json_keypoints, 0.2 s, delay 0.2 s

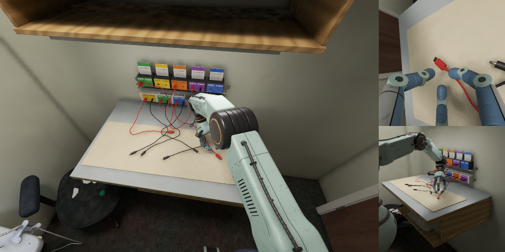R 494 158 877, -43 -47 -77, 53 56 -64, 27, tips 0 -22 146, 19 11 147, -19 11 147. Base. Head 8 50. Camera 46 221 1555, 64 9 -77, 14 -99 0
{"arm": {"points": [546.3, 214.3, 969.3, 481.5, 145.2, 891.9, 506.7, 171.6, 861.7], "thumb": [0.0, -21.8, 146.3], "index": [18.8, 10.6, 146.7], "middle": [-18.8, 10.7, 146.8]}, "base": [0.0, 0.0, 0.000], "head": [0.141, 0.871]}

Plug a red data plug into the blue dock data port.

{"arm": {"points": [537.0, 203.1, 938.9, 462.5, 126.1, 879.8, 483.8, 147.9, 843.6], "thumb": [0.0, -22.1, 146.8], "index": [19.0, 10.6, 147.2], "middle": [-18.8, 10.6, 146.8]}}
